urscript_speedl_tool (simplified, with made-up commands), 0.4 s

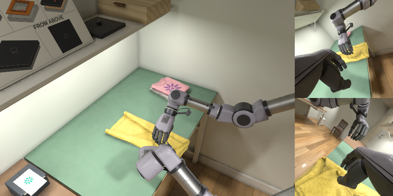R 91 883 788, -10 98 -18, -47 -21 -86, 27, tips 15 26 124, 22 68 125, 5 68 125, -13 68 122, -33 69 109. L 28 811 599, 0 99 17, -2 17 -98, 34, tips 15 -22 124, 23 -71 125, 5 -72 125, -13 -72 122, -33 -72 110. Base. Camera 938, 0 61 79, 100 -1 0

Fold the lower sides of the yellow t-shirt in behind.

right: speedl(in_tool([0.000, 0.001, -0.006, 0.00, 0.00, 0.00]), a=5)
right: rq_move(164)
right: set_thumb([0.000, 0.000, 0.000])
right: set_index([0.000, 0.000, 0.000])
right: set_middle([0.000, 0.000, 0.000])
right: set_ring([0.000, 0.000, 0.000])
right: set_little([0.000, 0.000, 0.000])
left: speedl(in_tool([0.000, 0.000, 0.000, 0.00, 0.00, 0.00]), a=5)
left: rq_move(164)
left: set_thumb([0.000, 0.000, 0.000])
left: set_index([0.000, 0.000, 0.000])
left: set_middle([0.000, 0.000, 0.000])
left: set_ring([0.000, 0.000, 0.000])
left: set_little([0.000, 0.000, 0.000])
set_base([0.000, 0.000, 0.000])
